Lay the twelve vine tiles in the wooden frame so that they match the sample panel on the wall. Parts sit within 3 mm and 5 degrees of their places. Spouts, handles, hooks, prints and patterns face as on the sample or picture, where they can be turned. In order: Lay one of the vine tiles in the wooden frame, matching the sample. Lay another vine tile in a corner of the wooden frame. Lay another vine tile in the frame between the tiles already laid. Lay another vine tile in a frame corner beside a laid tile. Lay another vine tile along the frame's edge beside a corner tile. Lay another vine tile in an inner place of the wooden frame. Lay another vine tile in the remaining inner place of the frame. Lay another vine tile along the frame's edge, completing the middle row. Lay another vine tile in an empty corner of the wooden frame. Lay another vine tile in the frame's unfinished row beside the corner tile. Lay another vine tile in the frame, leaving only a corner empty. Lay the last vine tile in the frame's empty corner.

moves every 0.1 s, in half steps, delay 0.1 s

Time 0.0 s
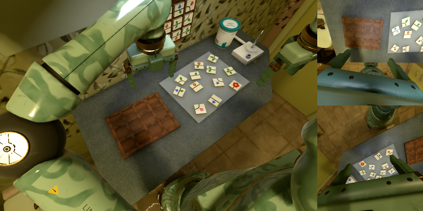C561 R590595324500600500407500463110e657569323 L495594321500600499593500536110e454552263

hold
B500501504
B500502516
L498500498 B500504532
B500506546
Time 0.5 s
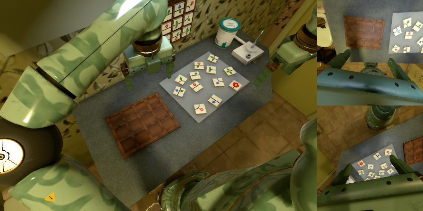C561 R586595325500600500408500460110e654569324 L491594319500600499592500539110e453552261

R495498497 B500508556
B500509564
L502498498 B499510570
B499510570
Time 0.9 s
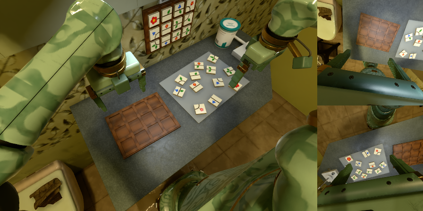C561 R564595325500600499417500444110e634569337 L472594303501600499583500555110e445552241

B500509565
L502498500 B500508559
B500507549
B500505535
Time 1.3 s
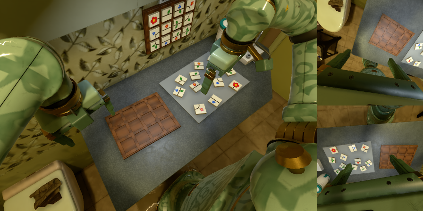C561 R541595322500600500429500429110e606569347 L455594282501600499571500570110e441552215

B500503519
hold
hold
hold
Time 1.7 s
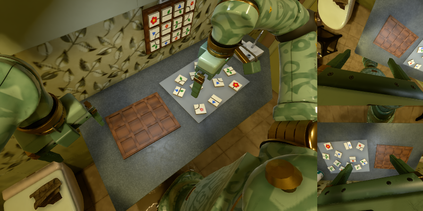C561 R536595320500600500433500426110e596569349 L451594276501600500568500574110e441552206

hold
hold
R499504506500508500460 L497500494
R496512517500516500460e508500499 L493500491
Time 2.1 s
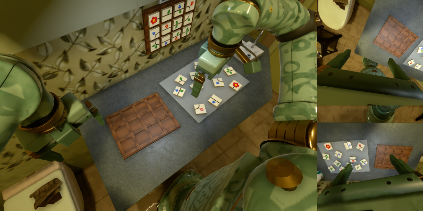C561 R536595320500600500432500426110e597569349 L451594276501600499568500574110e441552206

R494528529500528500462e514508500 L485498484
R492544540500538500500 L480498477
R489562548500546500500 L476500471
R488576554502552500500 L471500470
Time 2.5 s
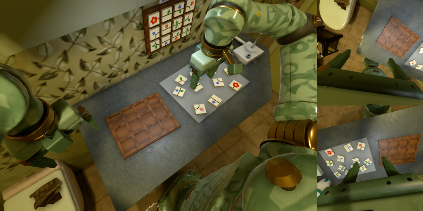C561 R534603328500600499417500445066e599572349 L448594272501600500568500574110e439552203

R488584554502554500500 L469500468
R486590555500554502500 L469498466
R486596555500552502500 L469498466
R488600556502552500500 L469500466
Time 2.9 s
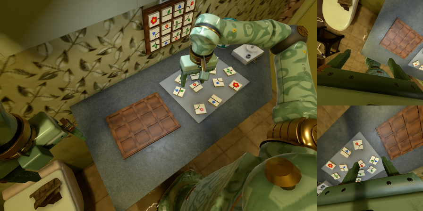C561 R530622340500600499401500483066e601582351 L441594265501600500568500574110e437554195

R488604556502554500500 L469500466
R488608554502554502500 L469498468
R489602550502548502500 L474498472
R491592546502544502500 L478500475
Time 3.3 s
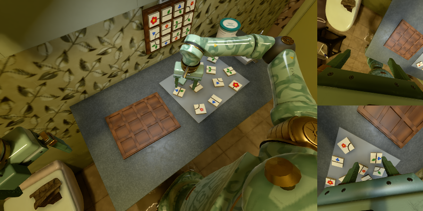C561 R527646352500600499403501523066e601592352 L434594258501600500568500574110e435556189

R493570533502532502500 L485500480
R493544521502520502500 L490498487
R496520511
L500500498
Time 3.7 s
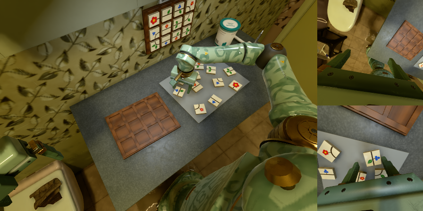C561 R526659359500600499410500543066e599599352 L431594255501600500568500574110e435557185

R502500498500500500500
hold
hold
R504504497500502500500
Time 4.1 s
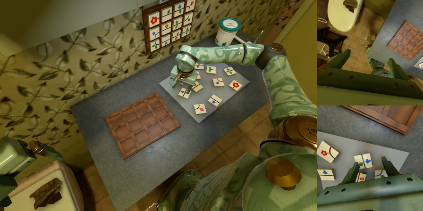C561 R526660359500600500410500544066e599600352 L430594255501600499568500574110e435557185

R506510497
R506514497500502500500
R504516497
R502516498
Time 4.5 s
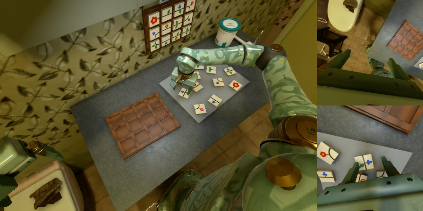C561 R527662358500600499411500545066e599601352 L431594255501600499568500574110e435557185

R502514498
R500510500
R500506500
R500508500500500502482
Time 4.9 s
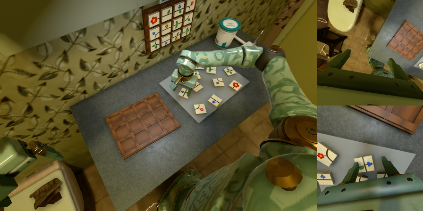C561 R527665358500600499411501545066e599602352 L431594255501600500568500574110e435557185

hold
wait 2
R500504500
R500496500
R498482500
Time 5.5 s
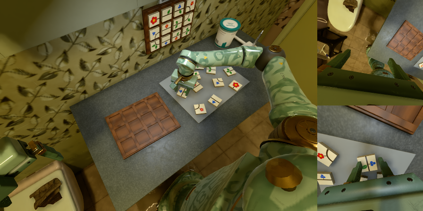C561 R527664358500600499411500545048e599602352 L431594255501600500568500574110e435557185

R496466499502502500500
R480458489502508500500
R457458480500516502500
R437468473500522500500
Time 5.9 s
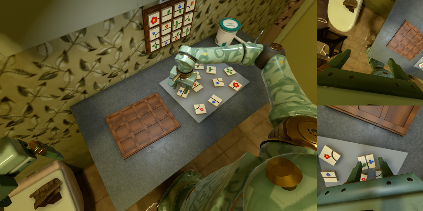C561 R524657357500600500413500549048e598600352 L431594255501600500568500574110e435557185

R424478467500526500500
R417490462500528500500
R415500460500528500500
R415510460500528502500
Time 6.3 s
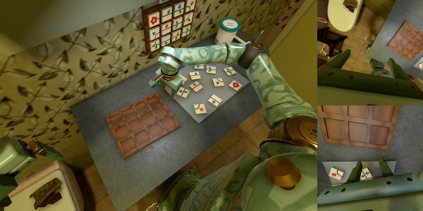C561 R509653350500600500423500563048e582599353 L430594255501600499568500574110e435557185

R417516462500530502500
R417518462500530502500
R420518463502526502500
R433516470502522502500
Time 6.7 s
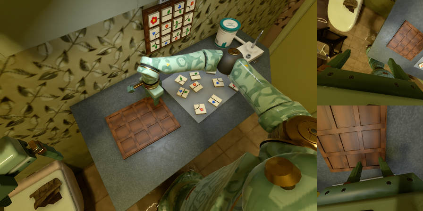C561 R488657341500600499441500581048e563602350 L431594255501600499568500574110e435557185

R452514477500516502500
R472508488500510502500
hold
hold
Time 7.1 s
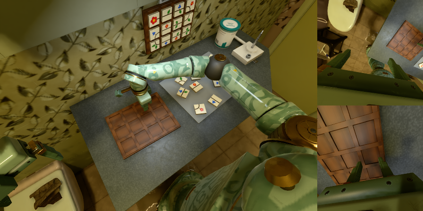C561 R479659336500600500450500587048e552605345 L430594255501600499568500574110e435557185

hold
hold
R513500504500508500518
R530500510500516500500
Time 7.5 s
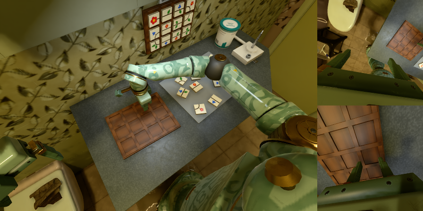C561 R479659337500600500450500587051e552605345 L430594255501600499568500574110e435557185

R553500518500528500500
R571500528500538500500
R582500532500544500500e580514520
R584498534500548500500
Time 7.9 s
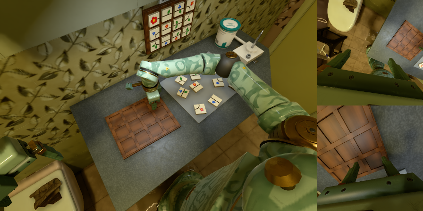C561 R491660342499600500472500596066e562606349 L431594255501600500568500574110e435557185

R586500534500548500500
R588500531500548500500
R588500533500548498500
R586498534500548498500
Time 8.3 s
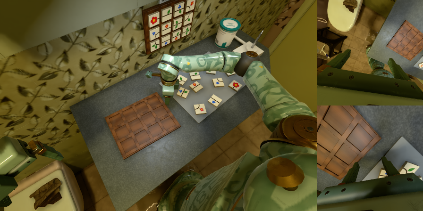C561 R510660349499600501509499600066e582608352 L431594255501600500568500574110e435557185

R581500530500546500500
R575500527500542500500
R556500522500530500500
R537500515500520500500
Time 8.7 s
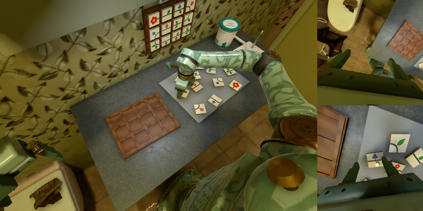C561 R527660356499600501542500591066e599607351 L431594255501600500568500574110e435557185

R517498508500510498500
R506498501
hold
hold
R498502500
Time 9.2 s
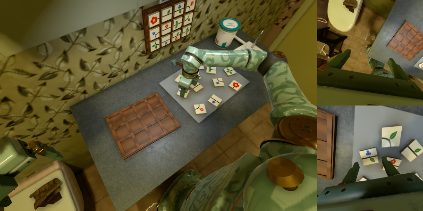C561 R531660358500600500548500588066e604606350 L430594255501600499568500574110e435557185

R494504501
R492508503
R492510503
R496512501
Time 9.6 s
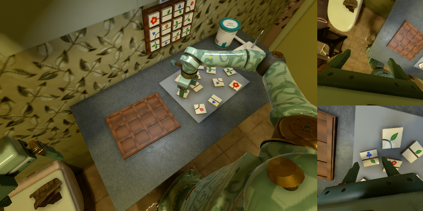C561 R530661358500600500547500588066e602607350 L431594255501600499568500574110e435557185

R498514500
R500514500
R500514500
R500512500
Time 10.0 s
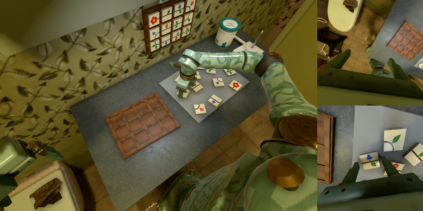C561 R529664358500600500547500588066e602608350 L431594255501600499568500574110e435557185

R500508500
hold
hold
R502500498500500500482
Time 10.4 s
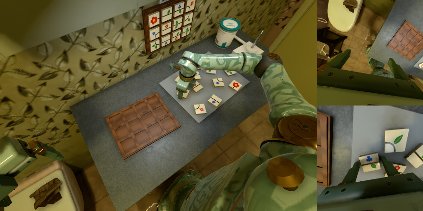C561 R529666358500600500547500588066e602609350 L431594255501600499568500574110e435557185

hold
hold
R500498500
hold
R500490500500500502497
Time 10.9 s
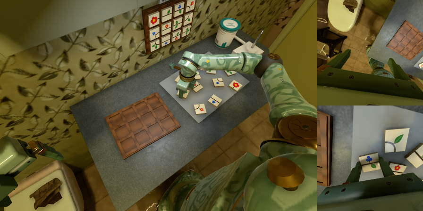C561 R529666358500600500547500588051e602609350 L431594255501600499568500574110e435557185

R500482498
R497470496
R489462496500504500500
R466460487500510500500
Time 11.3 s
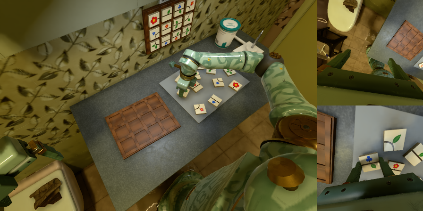C561 R529662358499600501547500588051e602608350 L431594255501600499568500574110e435557185

R444462476500516500500
R425472469500522500500
R414484464500528500500
R410496463500528500500
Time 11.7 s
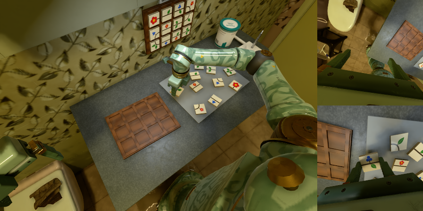C561 R517655354500600500557500582051e590607352 L431594255501600499568500574110e435557185

R410504463500528500500
R409512461500528502500
R409518461500528502500
R414520462500526502500e416502476
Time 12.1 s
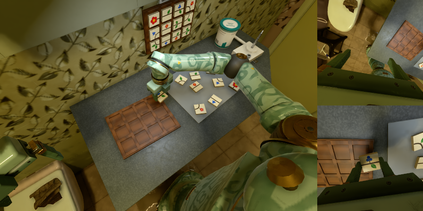C561 R500655346500600500572500569051e570610350 L431594255501600499568500574110e435557185

R420518465502524502500e423494475
R438512475502518502500
R459508484500512502500
R483504492500506502500
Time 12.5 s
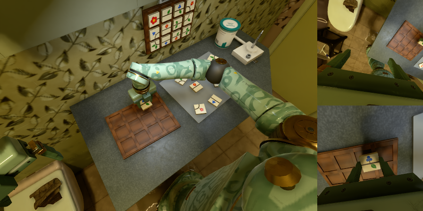C561 R481659338501600501584499554051e553610344 L430594255501600499568500574110e435557185

R496502499
R500500500
hold
hold
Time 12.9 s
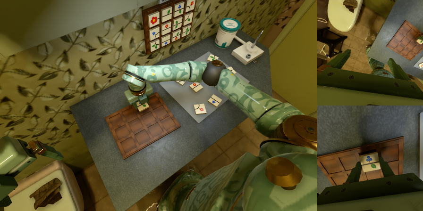C561 R478660337500600501586500551051e550610343 L431594255501600499568500574110e435557185

hold
R502498500
hold
R502498500
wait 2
R498502498
R496508499e493496497
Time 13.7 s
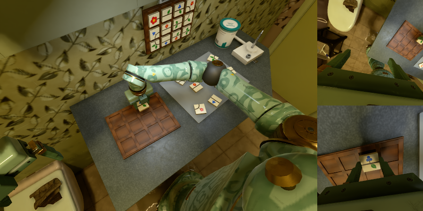C561 R478660337500600501586500551051e551610343 L430594255501600499568500574110e435557185

R496512499e496496499
R496512501e498498498
R500514500500502500500
R500512500
